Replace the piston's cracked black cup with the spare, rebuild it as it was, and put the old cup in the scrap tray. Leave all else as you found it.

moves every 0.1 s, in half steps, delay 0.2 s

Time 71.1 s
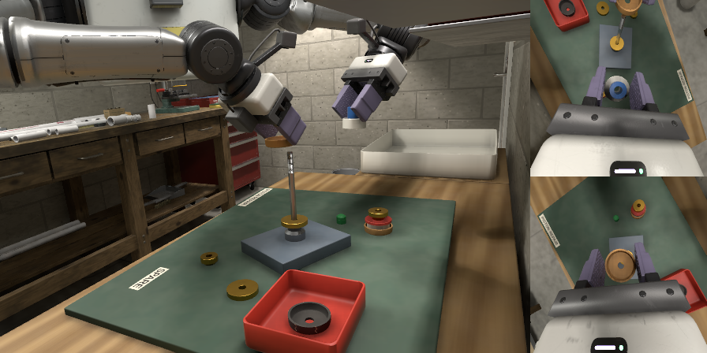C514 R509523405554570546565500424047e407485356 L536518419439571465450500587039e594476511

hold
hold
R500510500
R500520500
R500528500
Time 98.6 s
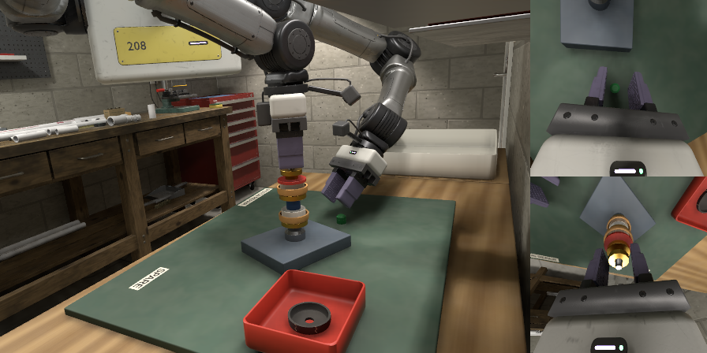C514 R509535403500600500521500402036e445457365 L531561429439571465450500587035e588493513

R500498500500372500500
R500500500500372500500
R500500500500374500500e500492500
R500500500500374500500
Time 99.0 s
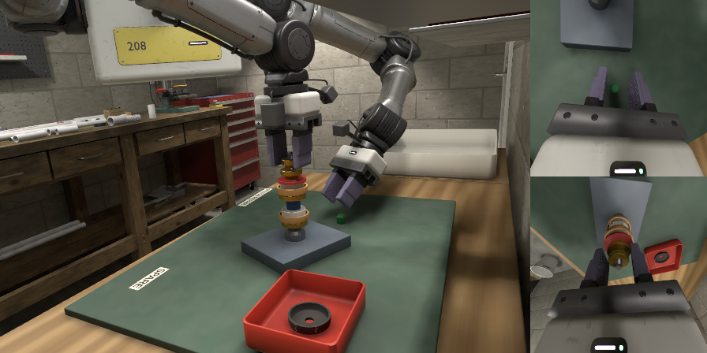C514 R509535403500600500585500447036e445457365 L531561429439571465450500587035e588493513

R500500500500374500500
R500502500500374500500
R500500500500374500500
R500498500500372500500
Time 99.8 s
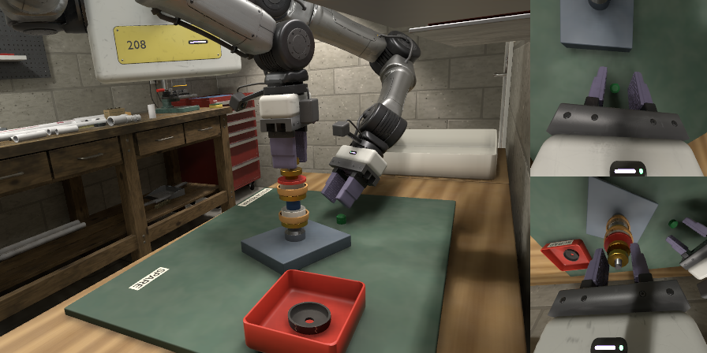C514 R509535404500600500534500594036e445456365 L531561429439571465450500587035e587493513

R500500500
hold
hold
hold
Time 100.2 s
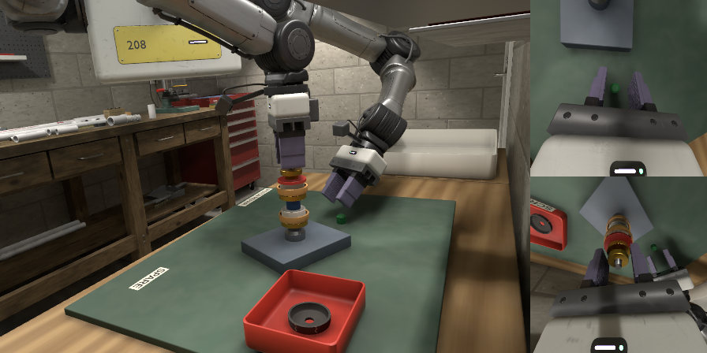C514 R509535403500600500489500599035e445456365 L531561429439571465450500587035e587493513

R500500500500508500500
R500500500502550499500
R500500500502596499500e500496500 Le502500499
R500500500500620500504
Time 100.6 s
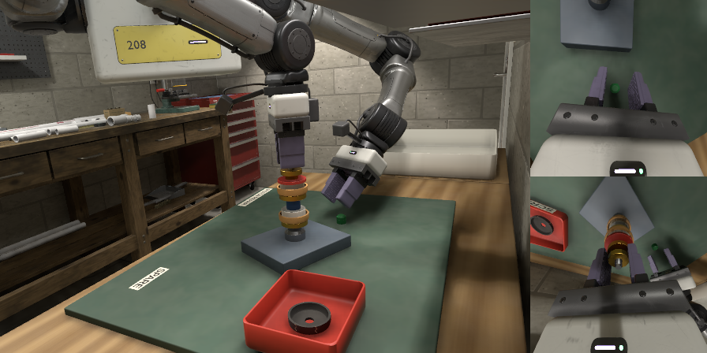C514 R509535403500600499494501600029e445456365 L531561429439571465450500587035e587493513

R500500500500624500500
R501500502500626500500
R501500502500628500500
R501500502500628500500e497500499
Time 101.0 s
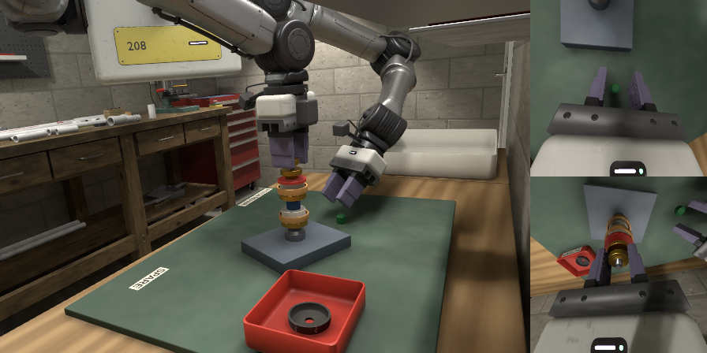C514 R509535403500600500577500563029e445456365 L531561429439571465450500587035e588493513

R501500502500626500500
R501500502500626500500
R501500502500628500500
R501500502500626500500e500498500
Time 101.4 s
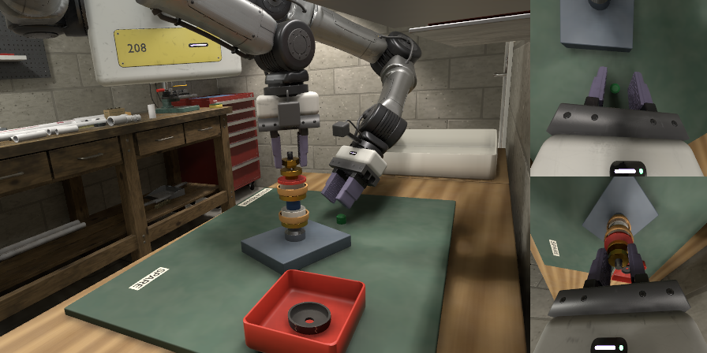C514 R509536403500600500599500490029e445456365 L531561429439571465450500587035e588493513

R501500502500626500500
R501500502500626500500
R501500502500628500500
R501500502500626500500
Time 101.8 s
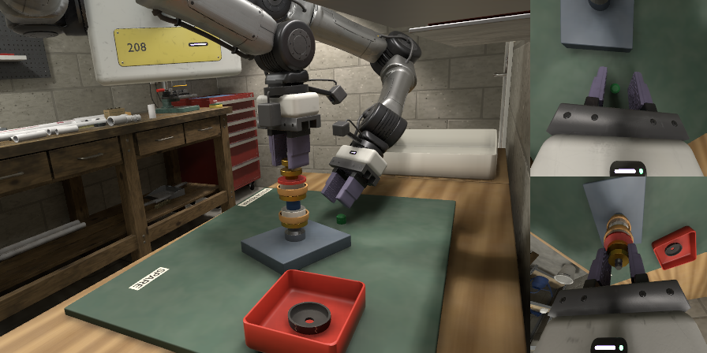C514 R509536403500600500544500410029e445457365 L531561429439571465450500587035e588493513

R501500502499628498500e500500500
R501500502499628498500
R501500502500626500500
R500500500500626500500
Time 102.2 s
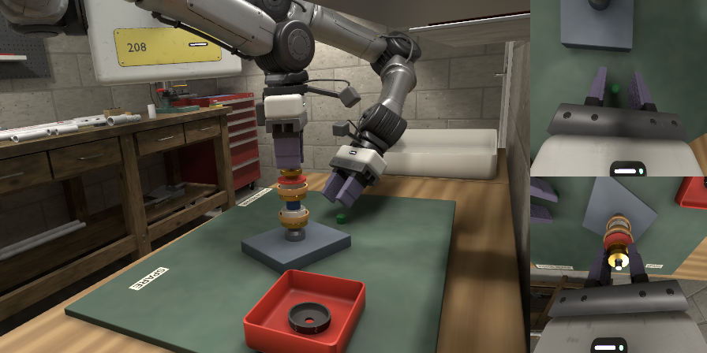C514 R509536403500600500467500406029e444457365 L531561429439571465450500587035e588493513

R500500500500626500500e500500500
R500500500500628500500
R500500500500628500500
R500500500500626500500
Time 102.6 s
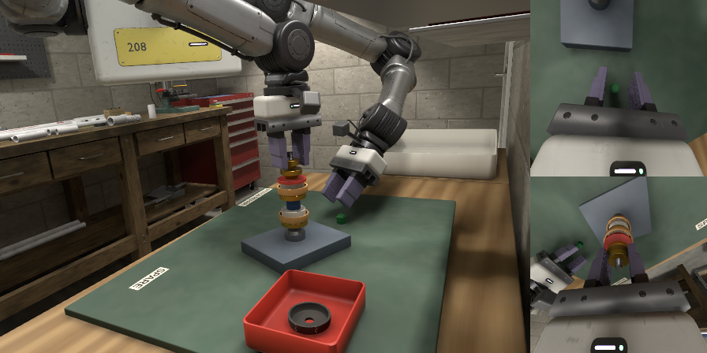C514 R509536403500600500406500467029e444458365 L531561429439571465450500587035e588493513

R500500500500618500510e503502501
R500500500500576500507
R500500500500532500500
hold
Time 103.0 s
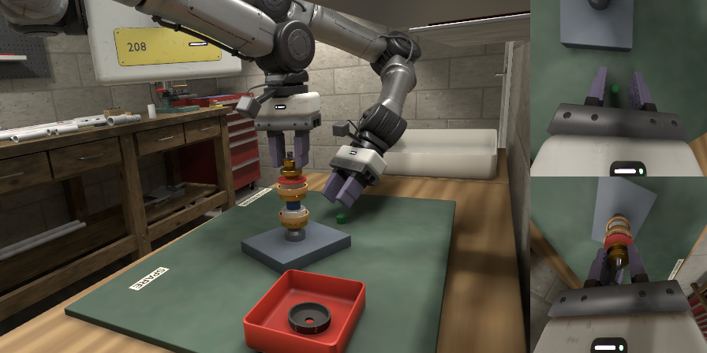C514 R509536403500600500413500549029e444459364 L531561429439571465450500587035e588493513

hold
R500500500
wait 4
R500500500500450500500
R500500500500400500500
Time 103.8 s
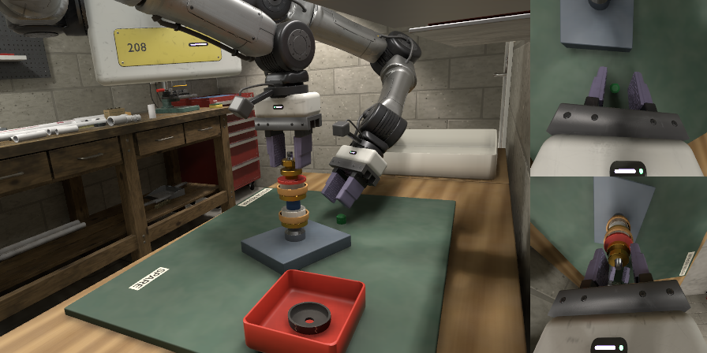C514 R509536403500600500416500554036e444458365 L531561429439571465450500587035e588493513

R500500500500374500500
R500500500500374500500
R500500500500372500500
R500500500500374500500e503494501
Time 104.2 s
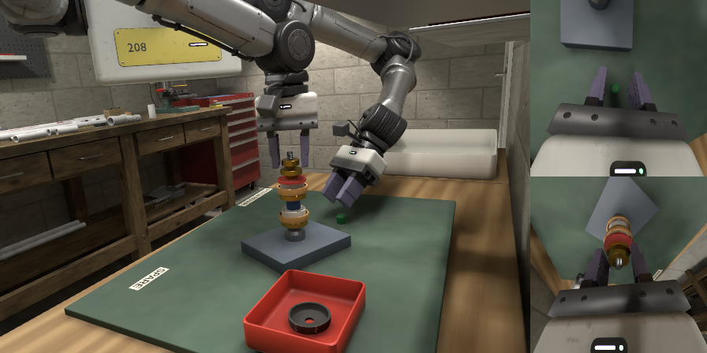C514 R509536403500600500400500501036e444458365 L531561429439571465450500587035e588493513

R500500500500374500500
R500500500500372500500
R500500500500374500500
R500500500500374500500
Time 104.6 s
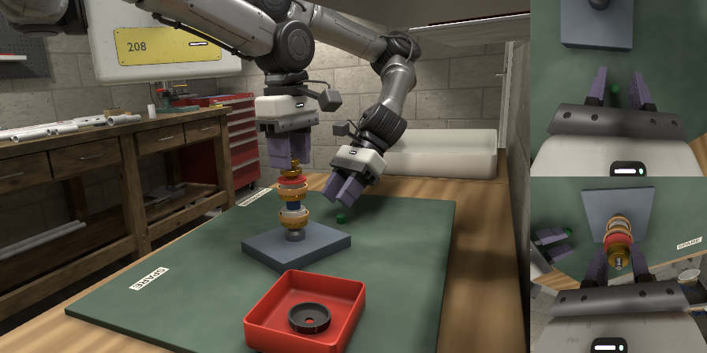C514 R509536403500600500446500416036e444457365 L531561429439571465450500587035e588493513

R500500500500374500500e500492500
R500500500500374500500
R500500500500372500500
R500500500501372502500
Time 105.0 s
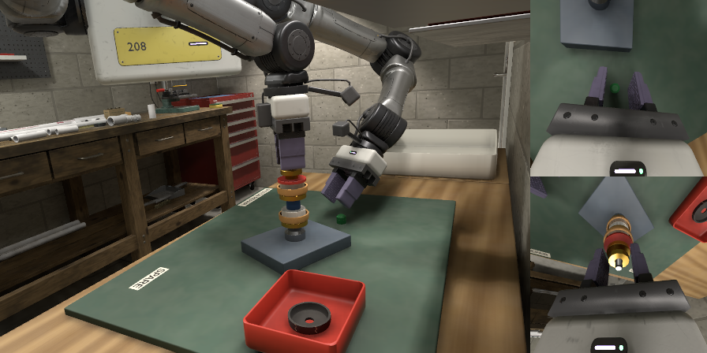C514 R509536403500600500532500405036e445456365 L531561429439571465450500587035e588493513

R500500500501372502500
R500500500500374500500
R500500500500374500500
R500500500500374500500
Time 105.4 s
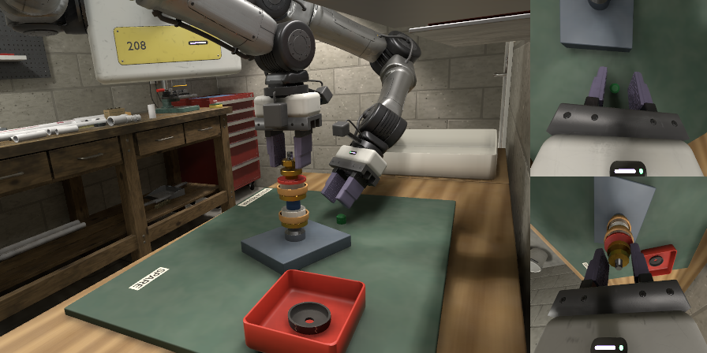C514 R509536403500600500590500456036e445456365 L531561429439571465450500587035e588493513

R500500500500374500500
R500500500500372500500e503492501 Le502500499
R500500500500374500500
R500500500500374500500
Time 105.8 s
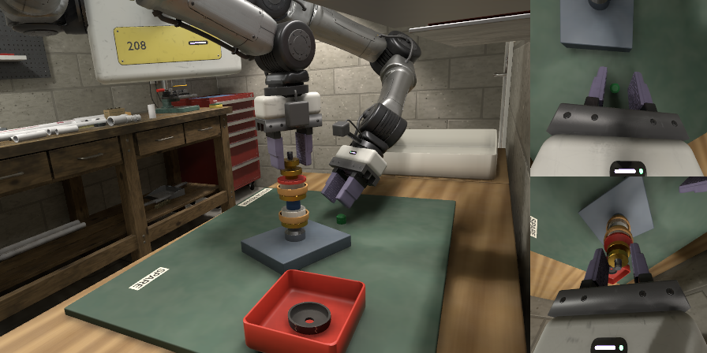C514 R509536404500600500585500553036e445456365 L531561429439571465450500587035e588493513

R500498500500374500500
R500500500500382500486
R500500500500422500500
hold
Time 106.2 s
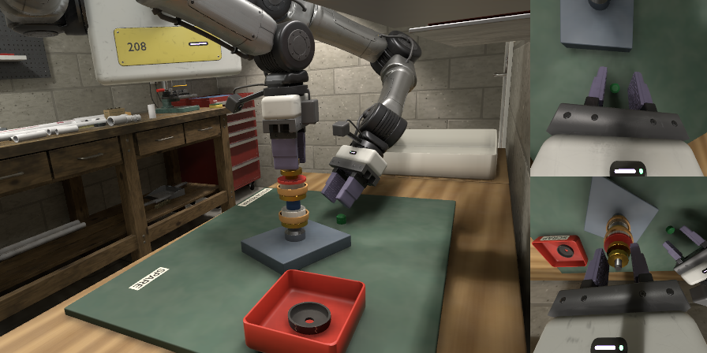C514 R509536404500600500523500597036e445456365 L531561429439571465450500587035e588493513

hold
R500500500500500500500
hold
R500500500500508500500
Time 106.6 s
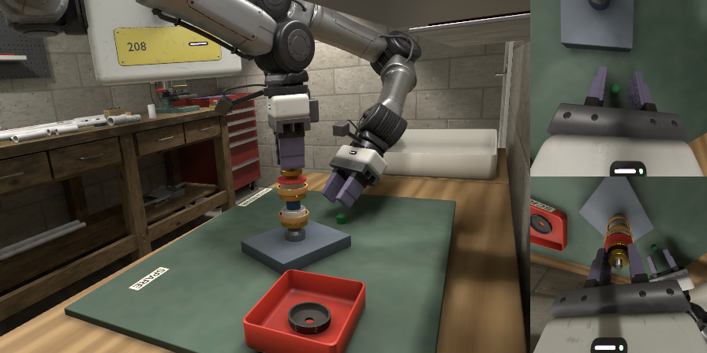C514 R509536403500600500489500599028e445456365 L531561429439571465450500587035e588493513

R500500500500550500500
R500500500500596500500e500496500
R500500500500622500500
R501500502500626500500
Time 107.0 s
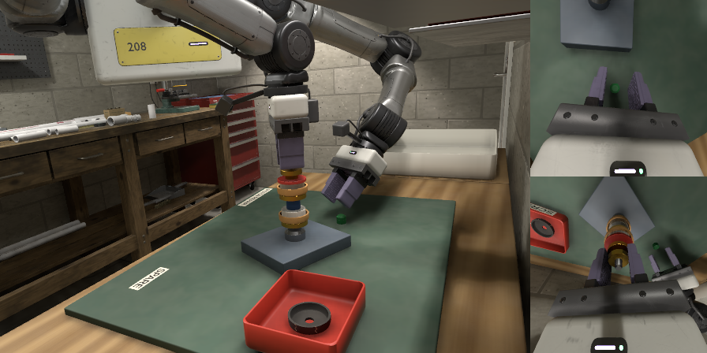C514 R509536403500600500502500600028e445456365 L531561429439571465450500587035e588493513

R501500502500626500500
R501500502500626500500e497500499
R501500502500626500500
R501500502500626500500
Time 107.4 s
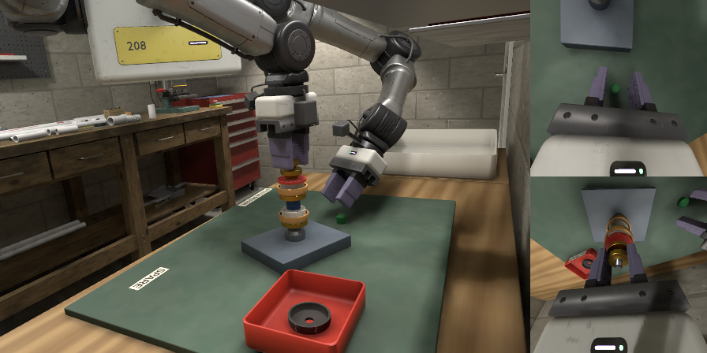C514 R509536403500600500578500563027e445456365 L531561429439571465450500587035e588493513

R501500502500628500500e500498500
R501500502500626500500
R501500502500626500500
R501500502500626500500
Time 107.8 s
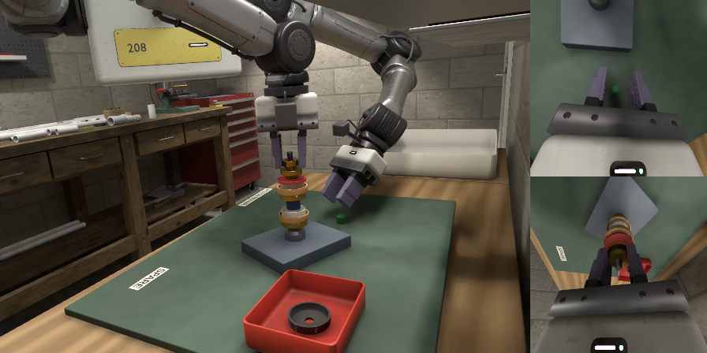C514 R509536403500600500595500467027e445456365 L531561429439571465450500587035e588493513

R501500502500628500500
R501500502500628500500
R501500502500628500500e500500500
R501500502500626500500
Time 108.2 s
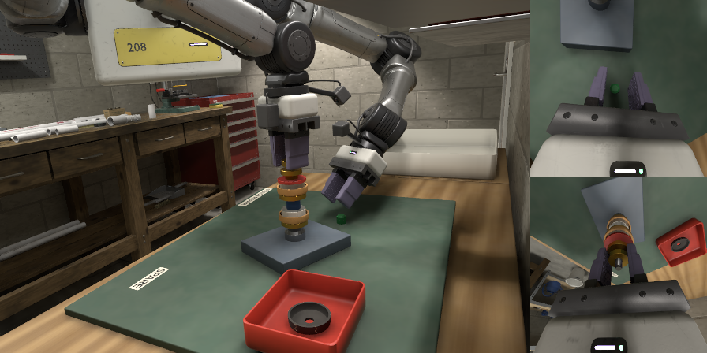C514 R509536403500600500544500410027e445457365 L531561429439571465450500587035e588493513

R501500502500626500500
R500500500500626500500
R500500500498626501500e503502501
R500500500498628501500
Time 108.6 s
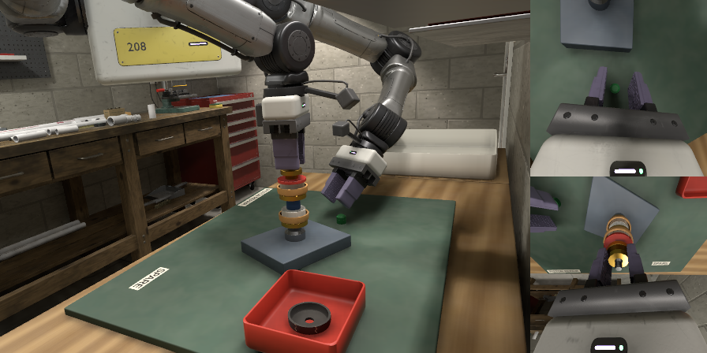C514 R509536403500600500457500410027e444458365 L531561429439571465450500587035e588493513

R500500500500628500500
R500500500500626500500e503502501
R500500500500626500500
R500500500500620500510
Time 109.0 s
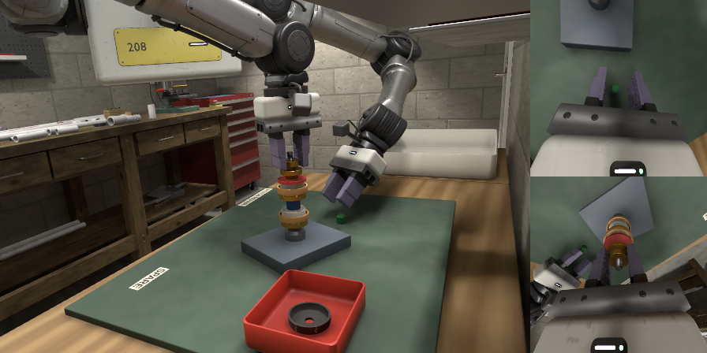C514 R509536403500600500401500489027e444459364 L531561429439571465450500587035e588493513

R500500500500576500509
R500500500500530500500
R500500500500506500500
hold
